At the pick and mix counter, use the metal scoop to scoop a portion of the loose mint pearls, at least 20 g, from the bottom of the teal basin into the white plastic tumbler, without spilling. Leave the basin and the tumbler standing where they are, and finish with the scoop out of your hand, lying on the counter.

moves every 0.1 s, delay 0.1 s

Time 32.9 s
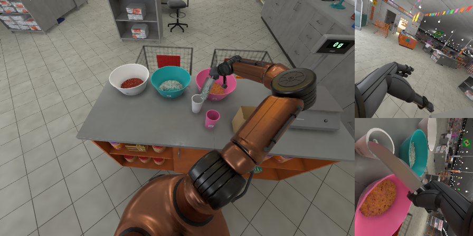C555 R559632420542580543417515553000t528553593i518535553m506533553r492531548e582563320 L342600267501527596600493500081t513510603i518411604m503411605r489410602e410529205

R490495502499497492500
R490495503499497492500
R490495503499497492500
R490496503499496492500
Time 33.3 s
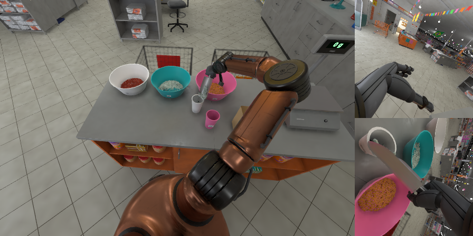C555 R555630421550574544417527550000t528553593i518535553m506533553r492531548e577559323 L342600267501527596600493500081t513510603i518411604m503411605r489410602e410529205

R489496502500496492500
R489496501500497492500
R489496501501496492500e492497504
R489496501502496492500e494497503
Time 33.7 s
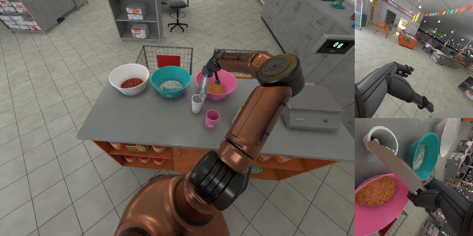C555 R550629422557568547419537545000t528553593i518535553m506533553r492531548e572557326 L342600267501527596600493500081t513510603i518411604m503411605r489410602e410529205

R489497500501496493500e493496503
R488497500501495493500
R488497500501495492500
R488497499502496492500
